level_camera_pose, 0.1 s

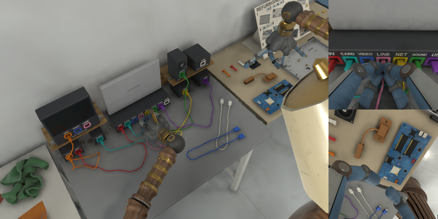R 483 985 1011, 0 100 0, 23 0 -97, 21, tips 0 -20 163, 146 0 157, 0 20 163, -146 0 157. L -150 1139 799, -52 44 74, 40 -63 66, 5, tips 0 11 180, 12 0 181, 1 -14 180, -14 1 180. Base. Camera 1184, -4 80 60, 100 5 0
R621746503500600500523500403021t500500500i500500500m500500500r500500500 L463785450448544574540437566005t500500500i500500500m500500500r500500500 B500500500

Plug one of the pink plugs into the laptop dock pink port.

R612747497500600500517500401021 L463785450448544574540437566002t500501499i496500501m499501499r501499499
